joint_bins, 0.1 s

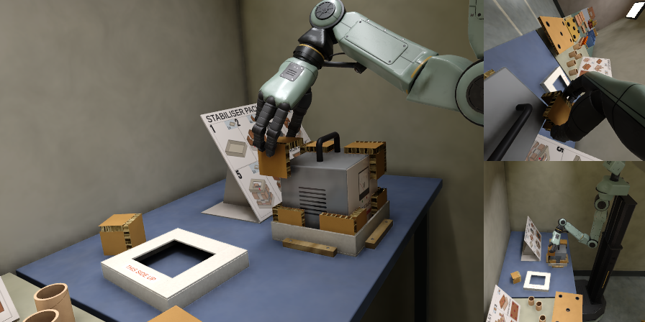R joints 21 -7 129 37 -103 -95, 452 -18 217, 39 -14 -91, 17 98 -8, 67, tips 20 12 149, 31 98 150, 8 98 150, -14 49 73. Torso joints 809. Base. Camera 103 680 354, 52 -82 -22, -85 -52 -10

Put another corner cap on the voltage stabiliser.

130 127 127 131 128 122 116 128 128 128 128 128 128 128 128 128 128 128 128 128 128 128 128
